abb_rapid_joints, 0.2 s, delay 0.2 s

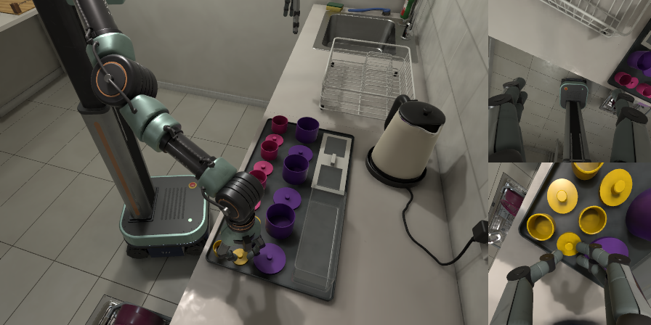R joints 21 46 35 46 -71 -57, 396 -667 40, 0 1 -100, 95 32 0, 19, tips 0 -19 145, 12 18 146, -12 18 147. L joints 49 -18 65 -13 -115 98, 619 88 291, 0 0 -100, 0 -100 0, 126, tips 0 75 145, 12 -74 147, -12 -74 147. Torso joints 944. Base. Camera 385 -1008 726, 4 68 -73, 100 -6 0
T_ROB_R: MoveAbsJ [20.7,46.0,35.4,45.7,-71.1,-56.9], vmax, fine, tool0;
T_ROB_R: g_MoveTo 19.5;
T_ROB_R: Set_thumb [0.0,-18.9,145.1];
T_ROB_R: Set_index [11.5,17.6,146.4];
T_ROB_R: Set_middle [-11.5,17.8,146.7];
T_ROB_L: MoveAbsJ [49.3,-17.8,64.8,-12.7,-114.9,98.3], vmax, fine, tool0;
T_ROB_L: g_MoveTo 126.1;
T_ROB_L: Set_thumb [0.0,75.1,145.4];
T_ROB_L: Set_index [11.5,-74.1,146.5];
T_ROB_L: Set_middle [-11.5,-74.1,146.5];
Set_torso [943.9];
Set_base [0.0,0.0,0.0];

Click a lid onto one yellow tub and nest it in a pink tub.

T_ROB_R: MoveAbsJ [22.8,44.9,31.6,44.2,-69.3,-58.6], vmax, fine, tool0;
T_ROB_R: g_MoveTo 19.7;
T_ROB_R: Set_thumb [0.0,-19.2,144.6];
T_ROB_R: Set_index [11.5,18.0,146.5];
T_ROB_R: Set_middle [-11.5,18.5,146.1];
